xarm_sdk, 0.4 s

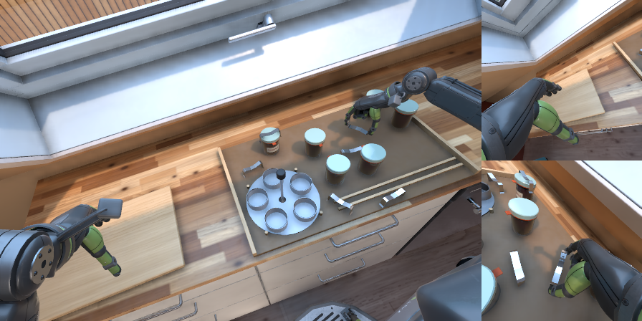R 517 -445 66, -5 18 -98, 97 26 0, 47, tips 15 4 125, 16 89 125, 7 45 63, -10 41 57, -22 41 52. L 463 336 306, 0 0 -100, -100 0 0, 96, tips 15 12 123, 21 -106 124, 4 -106 125, -13 -107 122, -28 -104 102. Base. Camera 149 156 720, 60 -23 -77, -53 -84 -16
right.set_servo_cartesian([516.6, -445.2, 65.9, -179.8, -10.6, 104.9])
right.set_gripper_position(420)
right.move_thumb(15.0, 4.3, 124.6)
right.move_index(15.6, 88.9, 125.5)
right.move_middle(6.6, 44.8, 63.0)
right.move_ring(-10.1, 41.1, 56.9)
right.move_little(-21.6, 40.7, 51.7)
left.set_servo_cartesian([463.4, 335.6, 306.4, 179.8, 0.0, -90.0])
left.set_gripper_position(850)
left.move_thumb(15.1, 12.0, 123.1)
left.move_index(21.1, -105.6, 124.2)
left.move_middle(4.0, -106.2, 125.3)
left.move_ring(-12.5, -106.9, 121.5)
left.move_little(-28.1, -104.4, 102.2)
base.move(0.0, 0.0, 0.0)

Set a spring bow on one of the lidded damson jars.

right.set_servo_cartesian([476.1, -466.6, 66.7, -179.8, 5.1, 98.8])
right.set_gripper_position(285)
right.move_thumb(18.0, 37.3, 120.6)
right.move_index(17.9, 56.6, 120.8)
right.move_middle(6.6, 44.7, 62.9)
right.move_ring(-10.0, 42.4, 56.1)
right.move_little(-21.2, 41.1, 51.3)
left.set_servo_cartesian([463.3, 335.7, 306.3, 179.8, 0.0, -90.0])
left.move_thumb(15.0, 12.0, 123.1)
base.move(0.1, 0.1, 0.0)
